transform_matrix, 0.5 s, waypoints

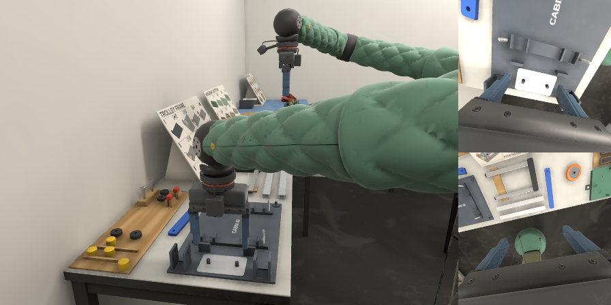R 665 -226 1107, 0 0 -100, 0 -100 0, 110. L 783 301 855, 0 0 -100, -100 -1 0, 92. Base. Camera 645 860 1218, 19 -94 -29, -98 -19 -3
right matrix: 1.000 0.000 -0.002 0.665 0.000 -1.000 -0.002 -0.226 -0.002 0.002 -1.000 1.107; gripper: 0.110
left matrix: 0.011 -1.000 0.002 0.783 -1.000 -0.011 0.000 0.301 0.000 -0.002 -1.000 0.855; gripper: 0.092
base: 0.000 0.000 0.000

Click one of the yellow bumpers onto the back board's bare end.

right matrix: 1.000 -0.001 -0.002 0.666 -0.001 -1.000 -0.002 -0.227 -0.002 0.002 -1.000 1.106
left matrix: 0.153 -0.988 -0.002 0.895 -0.988 -0.153 -0.002 0.329 0.002 0.002 -1.000 0.890; gripper: 0.031
